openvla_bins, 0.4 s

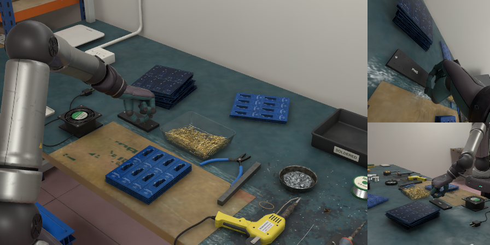R -109 2 1515, 28 91 30, 77 -40 50, 0, tips 17 40 106, 19 51 108, 7 44 64, -10 41 57, -22 41 52. Base. Camera 821, -1 -85 -53

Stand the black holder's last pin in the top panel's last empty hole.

128 125 126 128 128 128 0 128 128 128 128 128 128 128 128 128 128 129 127 128 128 128 128 128 128
